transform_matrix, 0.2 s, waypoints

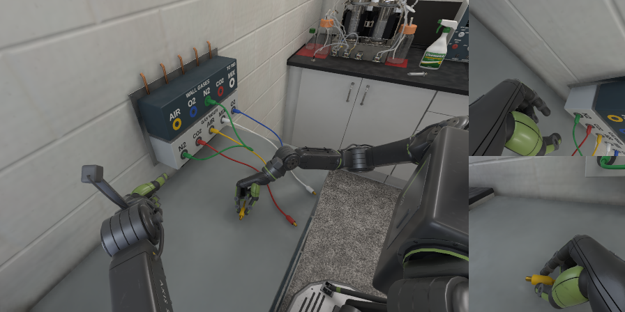R 469 62 42, -21 68 -70, 95 30 1, 3, tips 15 34 125, 16 59 127, 7 45 62, -10 43 56, -22 42 51. L 576 252 284, 32 -91 -26, -68 -42 60, 17, tips 15 -24 124, 15 -69 125, 7 -43 74, -10 -40 66, -21 -39 59. Base. Camera 191 441 694, 47 -59 -66, -80 -59 -4
right matrix: -0.214 0.954 -0.209 0.469 0.666 0.299 0.683 0.062 0.714 0.007 -0.700 0.042; gripper: 0.003; thumb: 0.015 0.034 0.125; index: 0.016 0.059 0.127; middle: 0.007 0.045 0.062; ring: -0.010 0.043 0.056; little: -0.022 0.042 0.051
left matrix: 0.657 -0.681 0.322 0.576 0.016 -0.415 -0.910 0.252 0.754 0.603 -0.262 0.284; gripper: 0.017; thumb: 0.015 -0.024 0.124; index: 0.015 -0.069 0.125; middle: 0.007 -0.043 0.074; ring: -0.010 -0.040 0.066; little: -0.021 -0.039 0.059
base: 0.000 0.000 0.000

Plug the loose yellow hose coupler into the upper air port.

right matrix: -0.205 0.957 -0.206 0.468 0.667 0.291 0.686 0.062 0.716 0.003 -0.698 0.044; gripper: 0.000; thumb: 0.017 0.050 0.120; index: 0.019 0.042 0.121
left matrix: 0.657 -0.681 0.322 0.576 0.016 -0.415 -0.910 0.252 0.754 0.603 -0.262 0.283; ring: -0.010 -0.041 0.065
